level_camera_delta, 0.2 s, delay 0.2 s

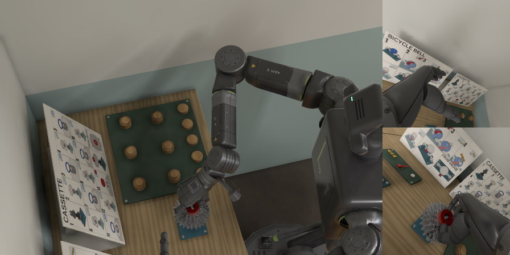R 26 1576 680, 0 100 0, -88 0 -47, 23, tips 17 22 106, 17 74 107, 6 45 63, -10 42 56, -22 42 51. L -92 1288 444, -35 34 87, 79 -39 47, 96, tips 15 12 123, 21 -106 124, 4 -106 125, -13 -107 122, -28 -104 102. Base. Camera 1703, 1 85 52, 100 -1 0

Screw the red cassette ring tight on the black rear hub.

R500500500500593500485t500502500i500499500m500500500r499501499l500500500 L500500499500500500500 B500500500
